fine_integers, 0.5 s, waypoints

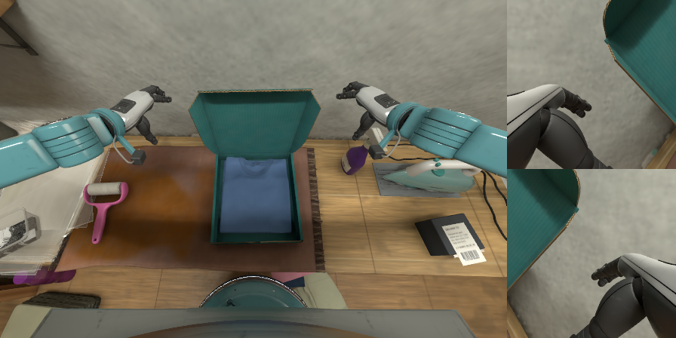R 636 -253 306, 35 7 -93, 88 30 36, 96, tips 15 -13 123, 22 106 124, 4 106 125. L 621 247 307, 36 -5 -93, -90 24 -36, 96, tips 15 12 123, 21 -106 124, 4 -106 125. Base. Head 0 65. Camera 284 0 726, 42 0 -91, 0 -100 0
63586,-25283,30608,16775,23230,3955,9600,1514,-1253,12283,2156,10606,12410,377,10645,12531,62140,24655,30689,-17441,22620,-3834,9600,1512,1206,12282,2145,-10610,12409,424,-10650,12541,0,0,0,22,11357

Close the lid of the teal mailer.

66459,-24145,31748,10528,28565,3256,9600,1520,-1251,12284,2155,10610,12434,379,10662,12529,65002,23627,31780,-11369,28198,-3262,9600,1569,1228,12336,2146,-10620,12409,427,-10667,12539,-2,-1,0,48,11364
